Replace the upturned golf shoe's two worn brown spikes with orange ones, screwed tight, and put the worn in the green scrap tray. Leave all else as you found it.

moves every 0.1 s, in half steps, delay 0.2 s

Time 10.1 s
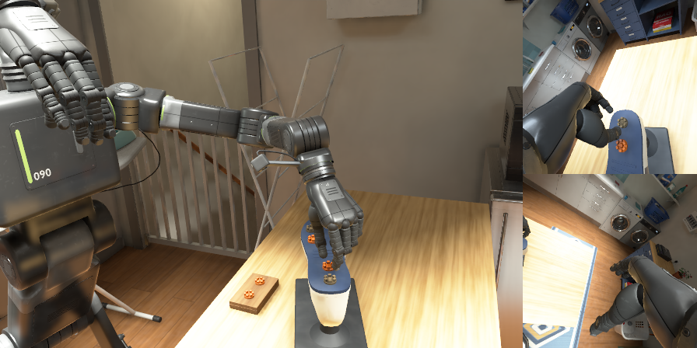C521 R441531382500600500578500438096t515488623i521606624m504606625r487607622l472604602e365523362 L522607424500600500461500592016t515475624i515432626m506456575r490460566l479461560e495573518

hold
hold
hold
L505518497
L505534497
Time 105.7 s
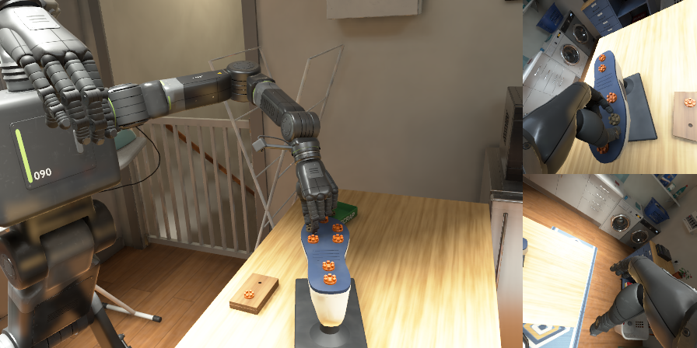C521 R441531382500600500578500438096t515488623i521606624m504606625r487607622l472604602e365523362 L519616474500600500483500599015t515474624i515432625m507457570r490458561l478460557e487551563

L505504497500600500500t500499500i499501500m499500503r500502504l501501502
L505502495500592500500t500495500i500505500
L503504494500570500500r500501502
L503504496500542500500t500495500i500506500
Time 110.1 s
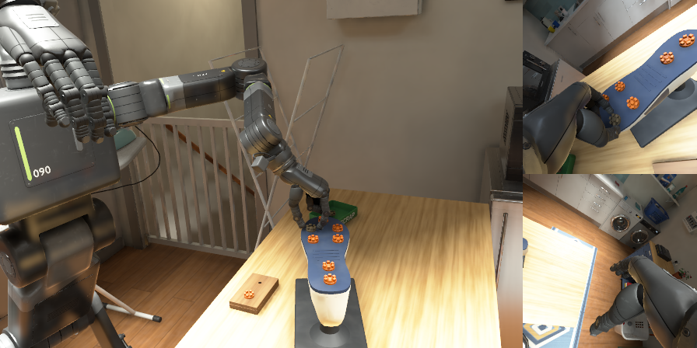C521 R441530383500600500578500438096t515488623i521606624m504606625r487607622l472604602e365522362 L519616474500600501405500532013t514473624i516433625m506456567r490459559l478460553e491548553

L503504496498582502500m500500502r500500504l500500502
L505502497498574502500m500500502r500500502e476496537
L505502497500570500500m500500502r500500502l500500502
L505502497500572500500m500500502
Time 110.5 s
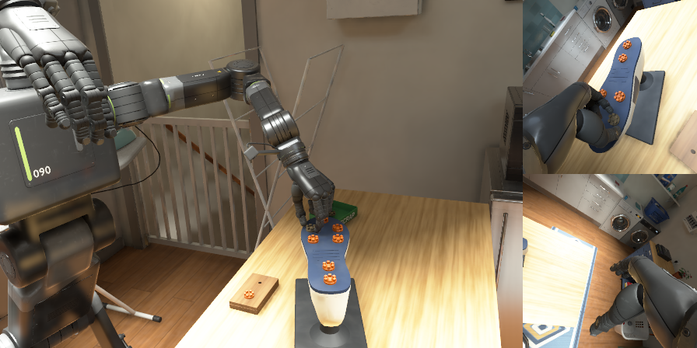C521 R441531382500600500578500438096t515488623i521606624m504606625r487607622l472604602e365522362 L518616473500600501442499582015t515474624i515432626m506457571r490460565l478460557e487550563

L504502499500572500500m500500502l500500501
Re486490500 L504502499500574500500e497528508
Re488492500 L505502497500578500500m500499502e502540498
L504504499500590500500l501501501
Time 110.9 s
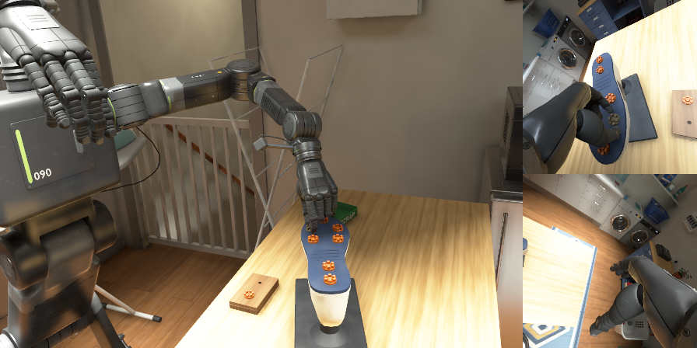C521 R441530382500600500578500438096t515488623i521606624m504606625r487607622l472604602e365523362 L519616474500600501488499599015t515474624i515432626m506457573r490460566l478460559e487550562

L505504497500598500500t500498500i500503500
L503502494500584500500t500496500i500505500
L503504494500560502500i500505500
L503504496500530500500t500496500i500505500
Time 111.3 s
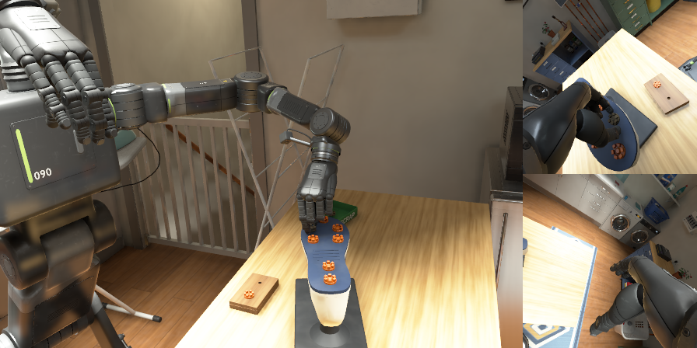C521 R441531382500600500578500438096t515488623i521606624m504606625r487607622l472604602e365523362 L519616474500600500549500587013t515473624i516433626m506456574r490460566l479461560e491557553

L502502498500510500500t500499500i500503499
Lt500494499i501507498m500500498r500500498l500499499
L504504499502500500500t501489497i502512496m500500497r500500497l500500497
Lt501488496i502513496m500500497r500500497l501500497
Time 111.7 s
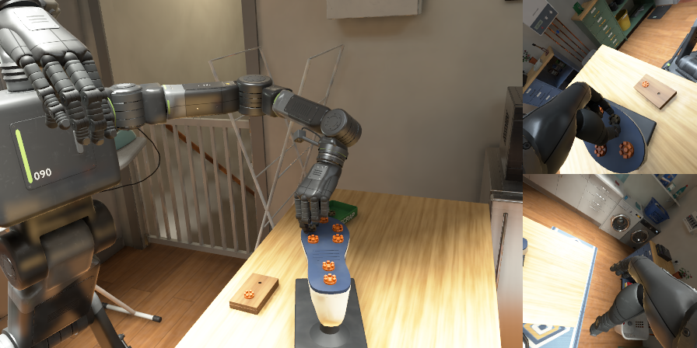C521 R441531382500600500578500438096t515488623i521606624m504606625r487607622l472604602e365523362 L519616473500600499565501576010t515471624i515436626m506456575r490460566l479461560e494558546

Lt500493498i501509497m500500497r500500497l501500497
Lt499497499i500505498m500500497r500500497
L505502497500496500500m500500497r500500497l500500498
L505504497500482500500m500500497l500499498
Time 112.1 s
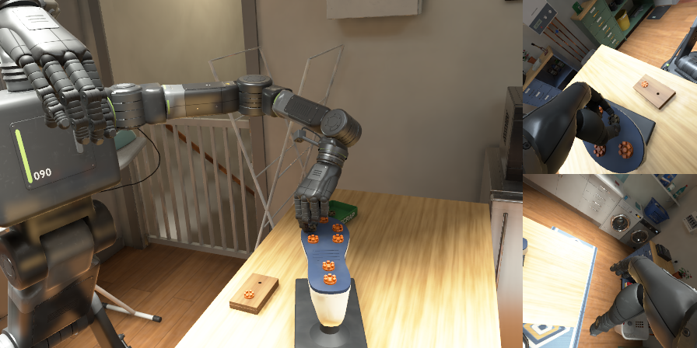C521 R441531382500600500578500438096t515488623i521606624m504606625r487607622l472604602e365523362 L519616474500600500565500576009t516470624i515437625m506456571r490460562l479461556e494558546

L505504497500464500500i501506499m500500497r500499498
L504504499500436500500
L504502499500416500500
L504502499500412500500t501495499m500500499r499499499
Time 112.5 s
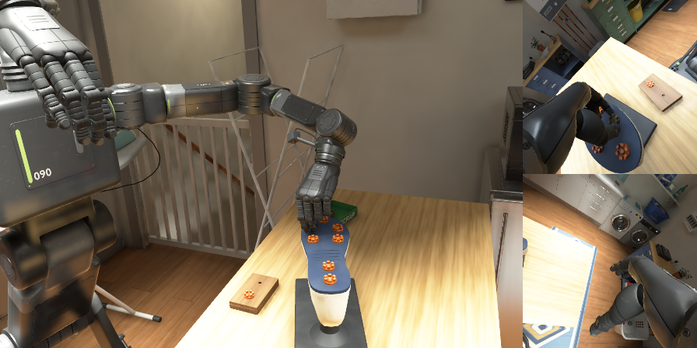C521 R441531382500600500578500438096t515488623i521606624m504606625r487607622l472604602e365523362 L519616473500600500550500587009t515470624i515437625m507456567r490460559l479460554e493558549

L504504499500416500500t501494499i501507498l500499499
L504504499500418500500t501493498i501509497m500500498r500499498l500499498
L502504498500422500500t501492498i501511497m500499498r500499498
L502504498500424500500t502491498i502512497m500499498
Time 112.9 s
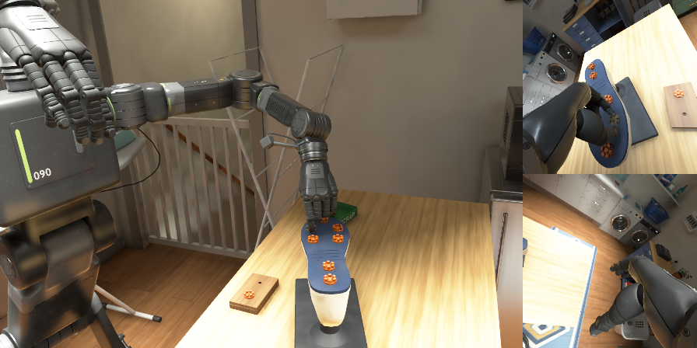C521 R441531382500600500578500438096t515488623i521606624m504606625r487607622l472604602e365523362 L519616473500600501492499600008t514469624i516437625m507456566r490459559l479459553e488556561

L502504498500422500500t502490497r500499499
L502504498500420500500m500500499l500500499
L503504496500418500500i501512496r500499499
L503504496502410500500e508498487
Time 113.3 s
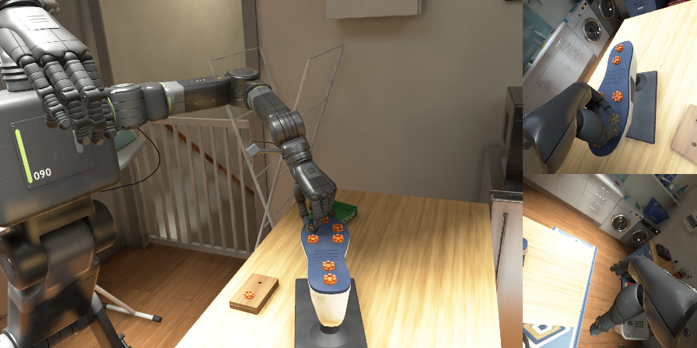C521 R441531382500600500578500438096t515488623i521606624m504606625r487607622l472604602e365523362 L519616473500600500442500581008t514469624i516437625m507455563r490458557l479459552e486555565

L503504496502400500500
L503504496502388500500e528498438
L503504496502382500500
L502502498502382500500e528500415
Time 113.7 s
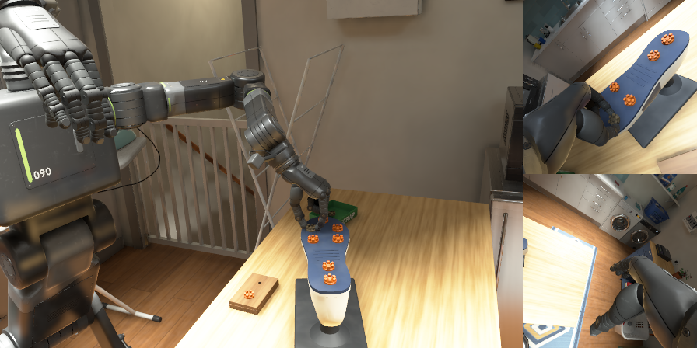C521 R441531382500600500578500438096t515488623i521606624m504606625r487607622l472604602e365523362 L519616473499600499404500530008t515469624i516438625m507455563r490457556l478459551e489556558

L502502498502382500500
L503504496504382501500e518496416
L501504496504382503500t503489497i501510497e512472415
Re484488499 L501502496504392503500t502493499i501506499e505452430
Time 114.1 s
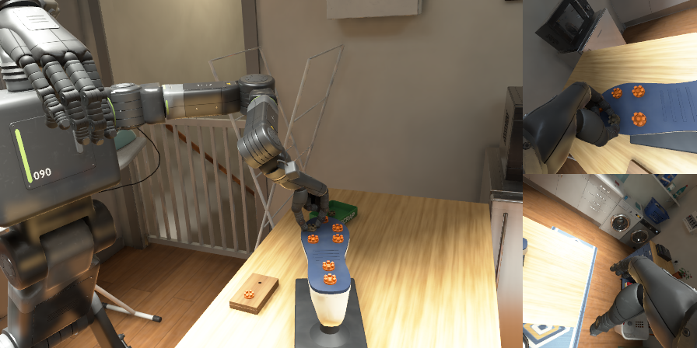C521 R441531382500600500578500438096t515488623i521606624m504606625r487607622l472604602e365523362 L519616474500600498413499450008t514470624i516439625m507455563r490457556l478459551e496557539

L503502496502416500500t500499500i500501500e501462458
L503504496502452500500t499501500i500500499
L503502496502494502500t501502500i500499500
L503504496500534502500t501502500i500498500
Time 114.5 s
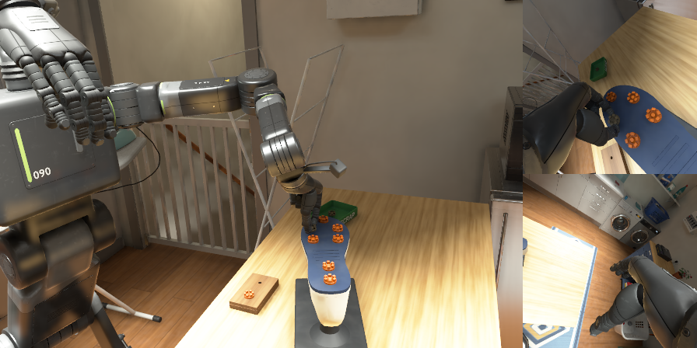C521 R441531382500600500578500438096t515488623i521606624m504606625r487607622l472604602e365523362 L519616474501600500463500407010t513471624i516438625m507455563r490457556l478459551e497552522

L502502498500568500500t501502500e498478562
L502502498500592500500t500501500
L503502496500606500500
L503502496500614500500e482482611
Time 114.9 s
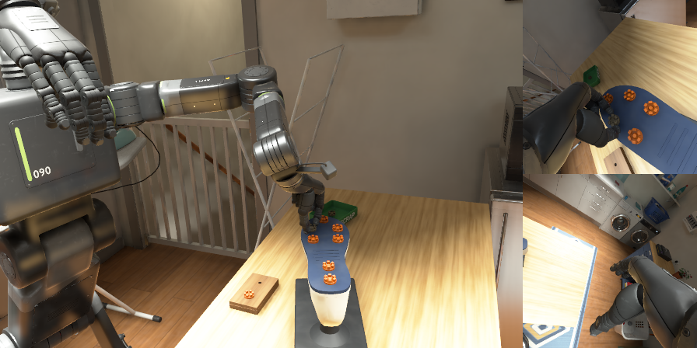C521 R441531382500600500578500438096t515488623i521606624m504606625r487607622l472604602e365522362 L519616474500600500438500422013t514473624i516435625m507455563r490457556l478459551e497550524

L500502498500616500500i500498500m500501504r500502503l500500502
L500504498500618502500m500501506r500503503l500501503
L502502498500616500500m500500503r500503504
L503502496500612500500t501501500i500499500m500502504r500501505l501502503e453506616
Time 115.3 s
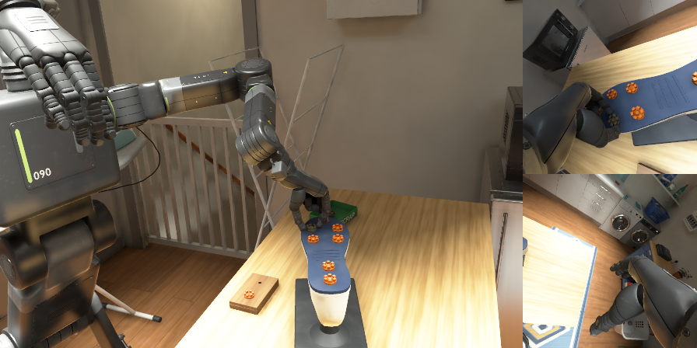C521 R441531382500600500578500438096t515488623i521606624m504606625r487607622l472604602e365523362 L519616474500600500401500489013t514473624i516434625m507456565r490458558l478459552e495548542

L503502496498600500500m500502504l501502503
L503502496498592502500i499499500l501502503
L505502497500584502500m500500502r500500502l500500502
L505504497500576500500m500499502r500500502l500500502e478502539
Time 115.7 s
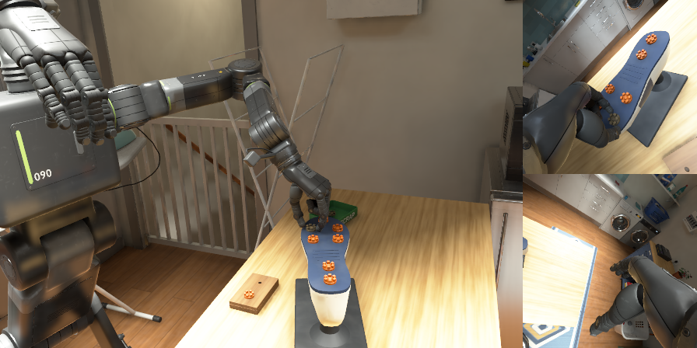C521 R441531382500600500578500438096t515488623i521606624m504606625r487607622l472604602e365523362 L519616474500600501420500561014t515474624i516433625m507458571r490460563l479461556e488549559

L505504497498570500500
L504502499500570500500m499499502r500500502l500500502
L506502499500572500500
L505502497500574500500e499524508
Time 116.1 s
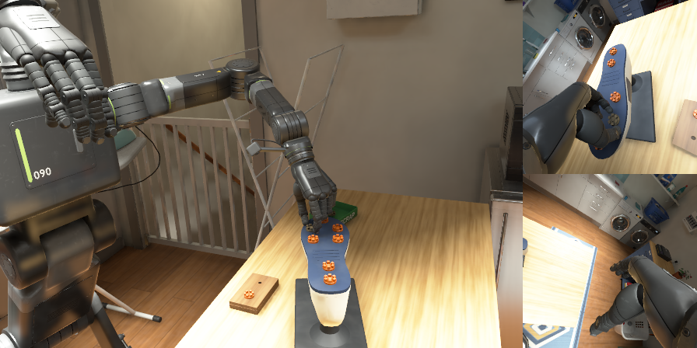C521 R441531382500600500578500438096t515488623i521606624m504606625r487607622l472604602e365523362 L519616473500600501462500593015t515474624i515432625m507457573r490460565l479462558e486549563

Re486494500 L503502496500578502500e502536498
L502502498500590502500
L505502497500600500500t500499500i500503500
L505504495498586500500t500496500i500505500
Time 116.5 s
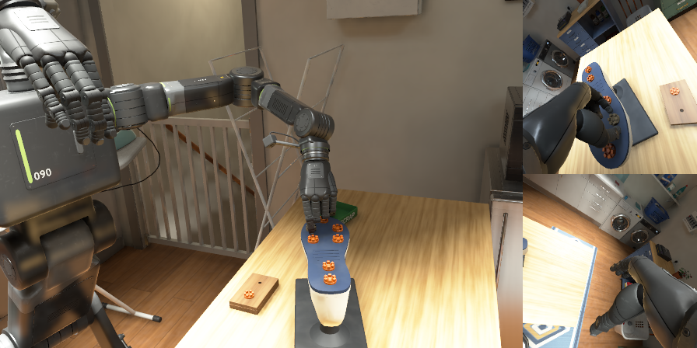C521 R441531382500600500578500438096t515488623i521606624m504606625r487607622l472604602e365523362 L519616474500600501515499599015t515474624i515432625m506457574r490460566l478461560e489554559

L503504494500562500500
L503504496500534500500i501505500
Lt500500501i500501500
Lt500497499i501505499r500499499
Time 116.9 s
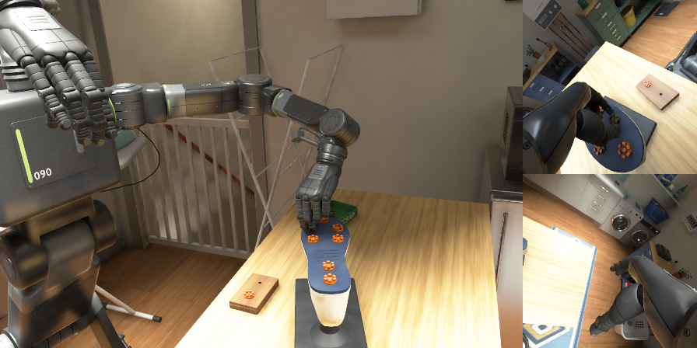C521 R441531382500600500578500438096t515488623i521606624m504606625r487607622l472604602e365523362 L519616473500600500563500578010t515471624i515435626m506457574r490460566l478461560e493558548

Lt500491498i501509497m500500498r500500497l501499498
Lt501490497i502511497m500500497
L505504497502490500500t500496499i500505499m500500497r500500497l501499497
L505504497502476500500m500500497r500500497
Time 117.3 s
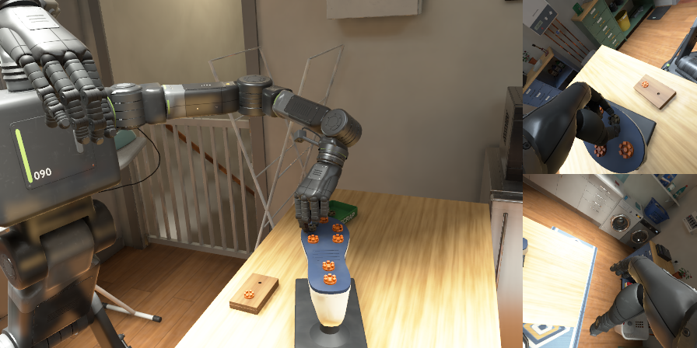C521 R441530382500600500578500438096t515488623i521606624m504606625r487607622l472604602e365523362 L519616473500600499565501576009t515471624i515437625m506457573r490460564l479461558e494558546

L504504499502452500500m500500497r500500497l500500498
L504504499500426498500m500500497l500500498
L504504499500412498500t501495499i501505498m500500497r500499498l500500498
L504504499500412500500t502494499i501506498l500499498
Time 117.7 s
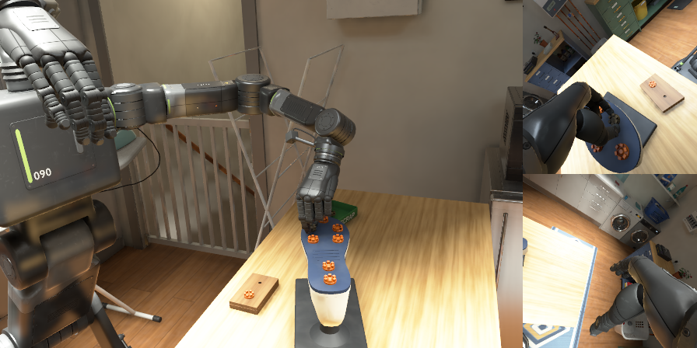C521 R441531382500600500578500438096t515488623i521606624m504606625r487607622l472604602e365523362 L519616473500600501545500589009t515470624i515437625m506457569r491460561l479460556e492558550

L504504499500416500500i501508498m500500497r499499498l500499498
L504504499498420500500t502493498i501509497r499499498l500499498
L502504498498422500500t501492498i501511497m500499498r500499498
L502504498500426500500t501490497m500499498r500499498l500499498
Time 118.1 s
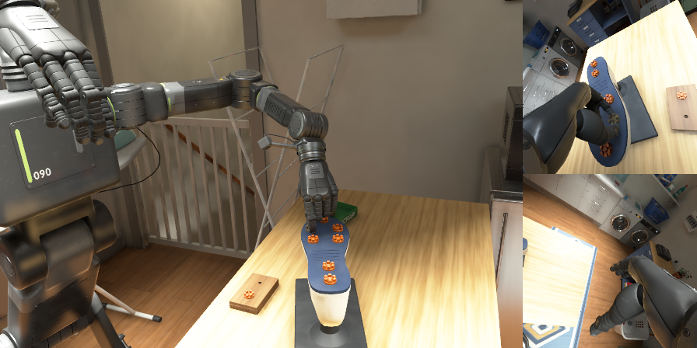C521 R441531382500600500578500438096t515488623i521606624m504606625r487607622l472604602e365523362 L519616473500600501486499599008t515469624i515437625m506456565r490459559l479459553e488556561

L502504498500422500500i502511497
L502504498500418500500m500499499r500499499
L503504496500412500500
L503504496502404500500e514498476
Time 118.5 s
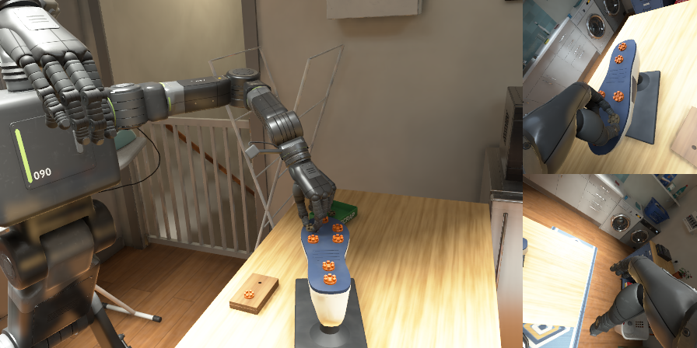C521 R441531382500600500578500438096t515488623i521606624m504606625r487607622l472604602e365523362 L519616474500600500437500578007t515469624i516437625m506455563r490458557l478458551e486555565

L505502497502392500500
L505502497502384500500e532494430
L505504497502382500500
L503502496502382500500
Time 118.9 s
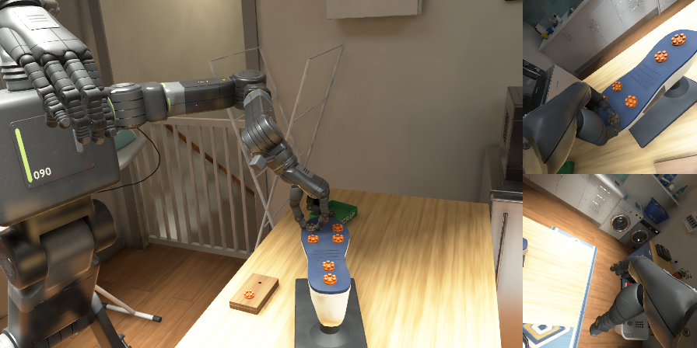C521 R441531382500600500578500438096t515488623i521606624m504606625r487607622l472604602e365523362 L519616474499600499402500519008t515469624i516438625m506455563r490457556l478458551e490556556

L503502496502380500500e520504414
L503504496504382501500t503489497e514484413
Re482488497 L503504496504384503500t503491498i501508498e507460420
L503502496502402502500t501496499i500503499e501456443
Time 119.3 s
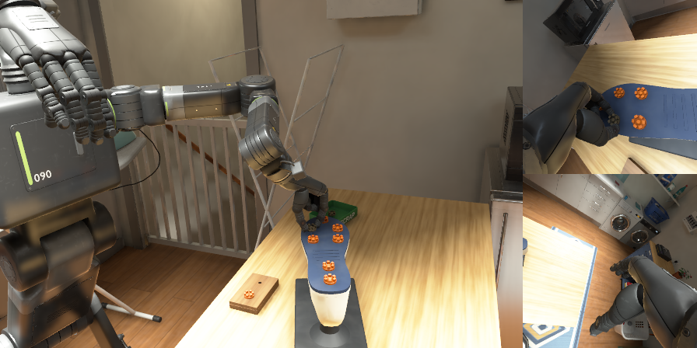C521 R441531382500600500578500438096t515488623i521606624m504606625r487607622l472604602e365523363 L519616474500600499419499441008t514470624i516438625m506455563r490457556l478458551e496557537

L503502496502430500500t500501500i500499500
L503502496502474502500i500499500
L503504496502514502500t501502500i500498500
L502502498500552502500t501502500i500498500e498476548
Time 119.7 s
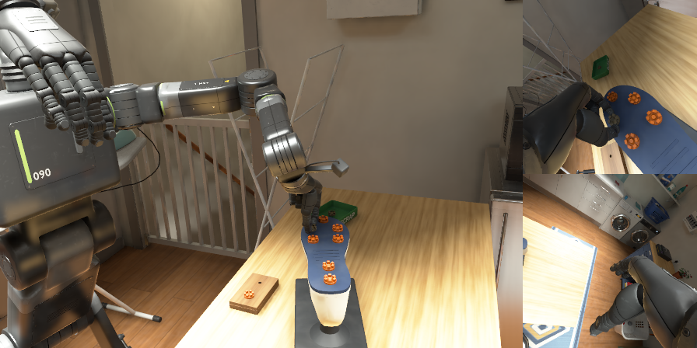C521 R441531382500600500578500438096t515488623i521606624m504606625r487607622l472604602e365523362 L519616473501600500465500406010t514471624i516437625m506455563r490457556l478458551e497552521

L502502498500580500500
L503502496500602500500
L503502496500610500500i500499500e487484607
L502502498500616502500
